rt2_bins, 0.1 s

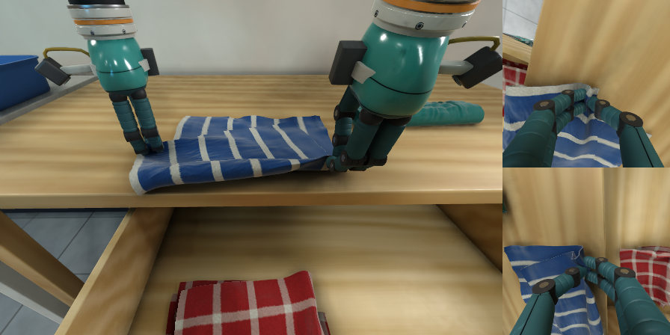R 405 -117 822, 24 0 -97, -97 3 -24, 0, tips 0 -6 145, 12 3 146, -12 5 146. L 474 165 800, 1 -1 -100, 93 38 0, 0, tips 0 9 145, 12 -7 146, -12 -7 147. Base. Head 0 38. Camera 188 0 971, 79 0 -61, 0 -100 0

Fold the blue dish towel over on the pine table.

0 128 128 128 128 128 128 255 128 128 128 128 128 128 128 128 128 131 126 132 128 129 123 255 128 128 128 128 128 128 128 128 128 128 128 128 128 128
